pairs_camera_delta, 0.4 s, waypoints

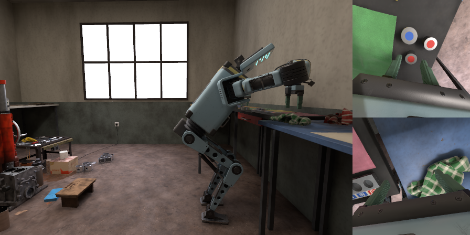R 695 -66 1042, 0 99 11, -9 11 -99, 110. L 704 -126 1806, 0 99 11, -100 0 4, 46. Base. Camera 921, 0 -99 -11

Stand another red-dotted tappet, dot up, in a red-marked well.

R: position x=+0 y=+0 z=+0 | L: position x=+0 y=+18 z=+2 rotation rx=+0.1 ry=+0.0 rz=+0.0 | base forward=+0 left=+0 turn_left=+0.0
